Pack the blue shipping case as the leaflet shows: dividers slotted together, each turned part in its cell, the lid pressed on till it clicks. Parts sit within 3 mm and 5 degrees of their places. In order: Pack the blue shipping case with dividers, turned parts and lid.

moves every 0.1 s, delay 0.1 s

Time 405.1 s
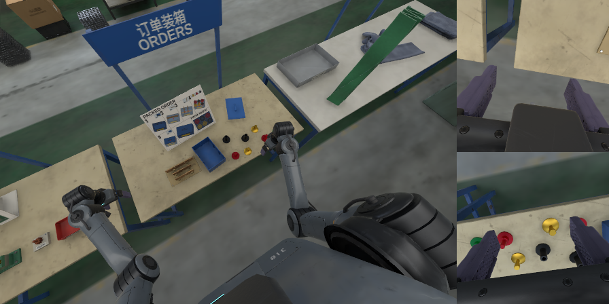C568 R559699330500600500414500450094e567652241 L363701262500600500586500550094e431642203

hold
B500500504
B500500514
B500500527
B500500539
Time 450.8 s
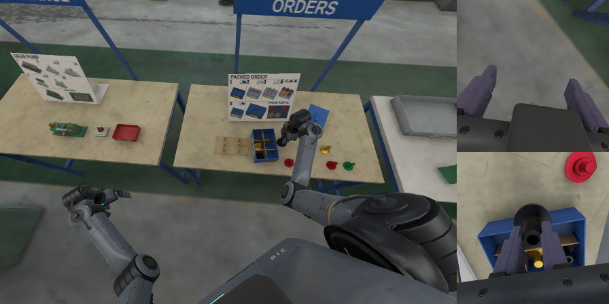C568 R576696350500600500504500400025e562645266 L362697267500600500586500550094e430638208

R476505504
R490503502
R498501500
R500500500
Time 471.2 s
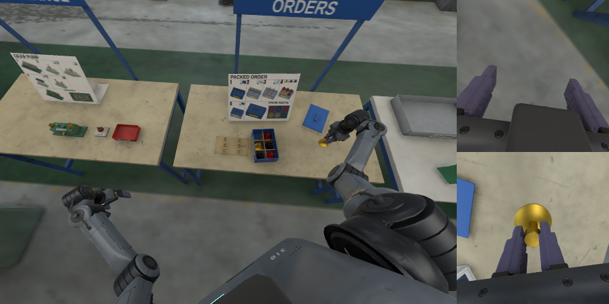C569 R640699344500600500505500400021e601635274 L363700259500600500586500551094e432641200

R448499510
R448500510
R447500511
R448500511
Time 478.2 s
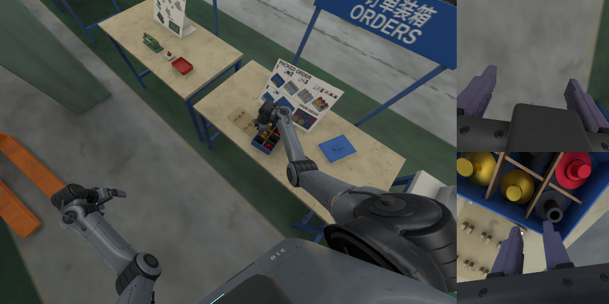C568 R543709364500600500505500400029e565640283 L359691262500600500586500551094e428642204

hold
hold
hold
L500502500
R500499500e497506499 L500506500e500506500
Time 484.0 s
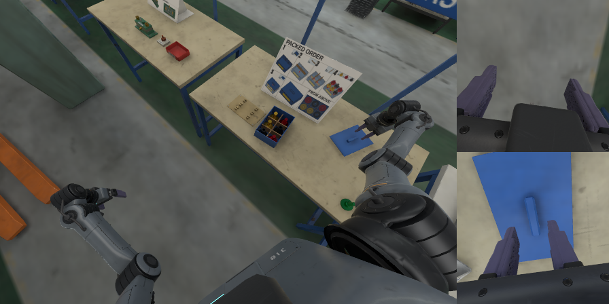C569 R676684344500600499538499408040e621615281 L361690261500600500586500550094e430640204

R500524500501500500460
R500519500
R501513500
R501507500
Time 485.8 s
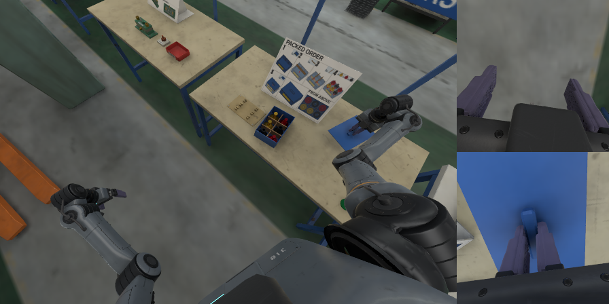C569 R661675345501600501546500411015e602626286 L361690261500600500586500550094e430640203

R445500504499492501500e450520497
R445500505500492500500e456517492
R446500507500492500500e460513492
R447500508500492501500e466511491
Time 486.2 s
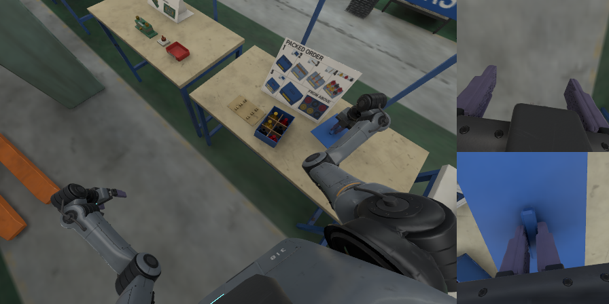C569 R637674346501600500556499417015e580635285 L361690261500600500586500550094e430640203

R448500509500492501500e470508491
R448500510500492500500e473505492
R447501511500492500500e476504493
R448500512500493501500e479502494
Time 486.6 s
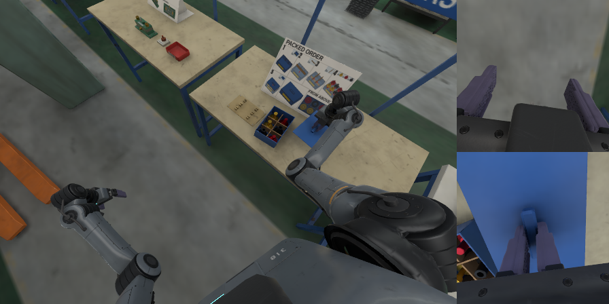C569 R610674351501600500567500425015e566639281 L361690261500600500586500550094e430640203

R449500513500493501500e482501497
R449500514500493500500e484499499
R449500514500493500500
R450500515500494500500
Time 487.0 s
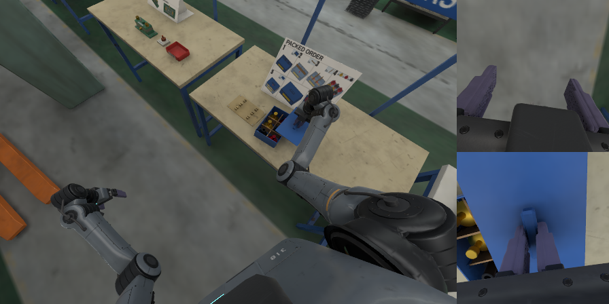C569 R590674355500600500574500432015e557640279 L361690261500600500586500550094e430640204

R453502515500495501500
R465504511500497501500
R478505507500498500500
R491504503
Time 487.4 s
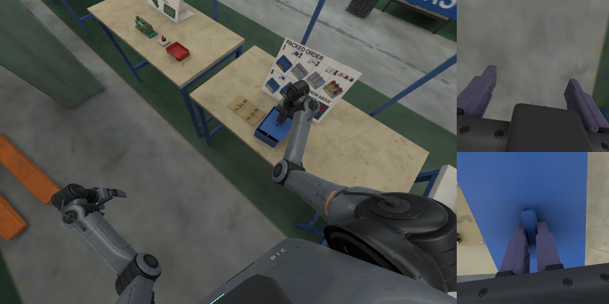C569 R568675361500600500579499439015e555638279 L362689260500600500586500550094e431640202

R498501501
hold
hold
R500505500
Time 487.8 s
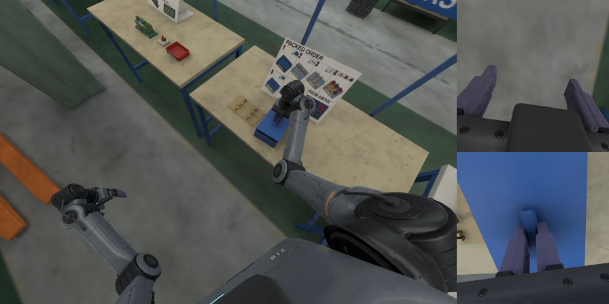C569 R566676362501600500580499440015e555638279 L362689260500600500586500550094e431640202

R501509500
R501509500
R500506500
R500505501
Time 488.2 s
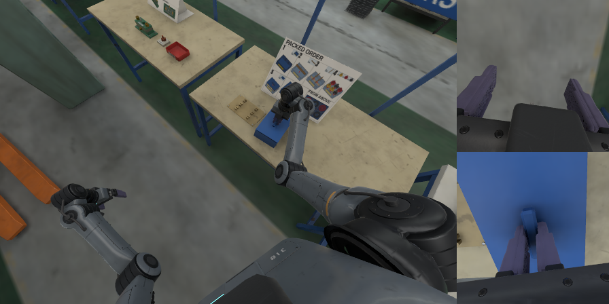C569 R566679362501600499580499440015e557638279 L362689260500600500586500550094e431640202

R500505500
R500505499
R500507499500500500500
R500510498
R500512498
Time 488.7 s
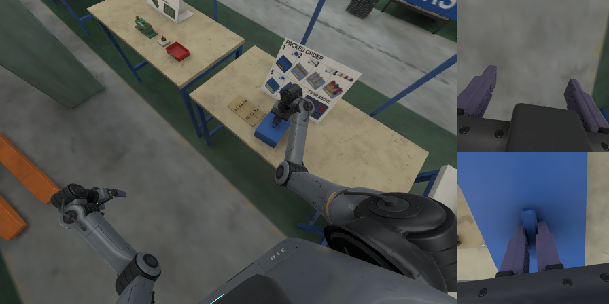C569 R566681362500600500580500440015e558639278 L362689260500600500586500550094e431640202

R500513498
hold
R500508499
R500505499
R500502500
R500500500
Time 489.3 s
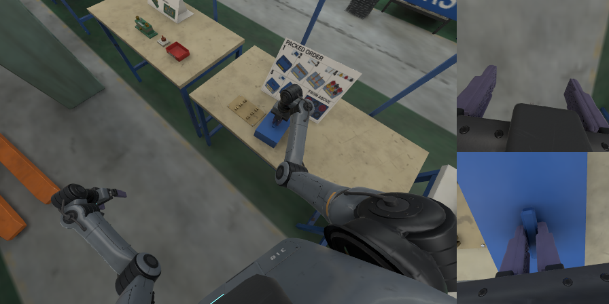C569 R566681362500600500580500440015e558639278 L362689260500600500586500550094e431640202

R500499500
hold
hold
R500500501500500500521
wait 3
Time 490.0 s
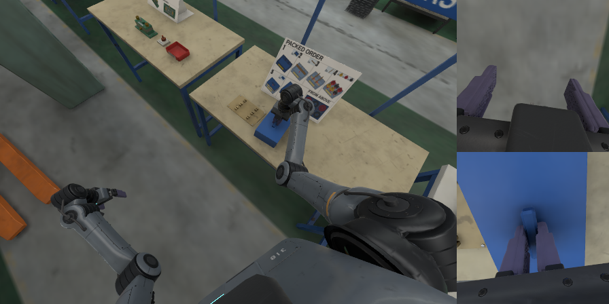C569 R566681362500600500580500440015e558639278 L362689260500600500586500550094e431639202

hold
hold
R500496499
R500488499
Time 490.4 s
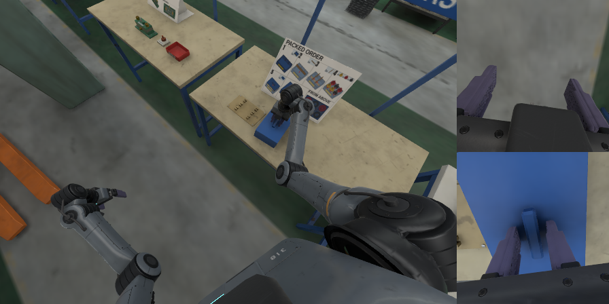C569 R566680362500600500580500440036e558639278 L362689260500600500586500550094e431640202

R499479500500500500514
R499472501
R500472501e500501500
R501478500e516507493
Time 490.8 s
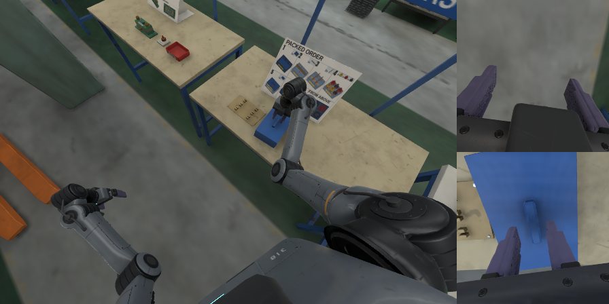C569 R566670362500600500580500440037e554637280 L362689260500600500586500550094e431640202

R501487498e519506493
Re511503497
R499499501
hold
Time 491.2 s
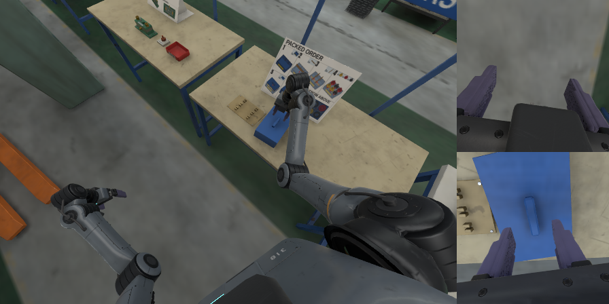C569 R565666363500600500580500440050e558640279 L361690261500600500586500550094e430640204

hold
hold
hold
hold
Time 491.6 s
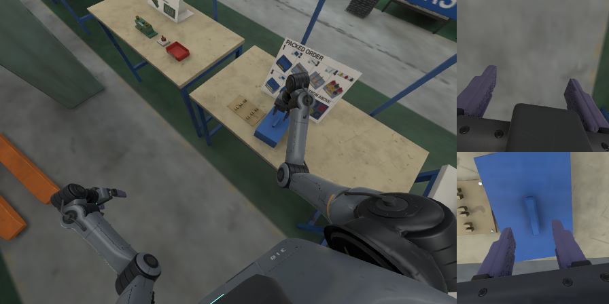C569 R565666363500600500580500440050e558640279 L361690261500600500586500550094e430640204

hold
hold
hold
hold
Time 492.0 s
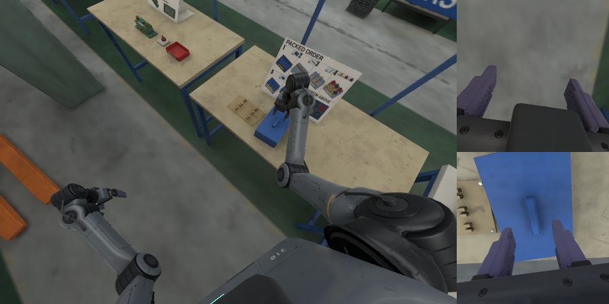C569 R565666363500600500580500440050e558640279 L361690261500600500586500550094e430640204

done
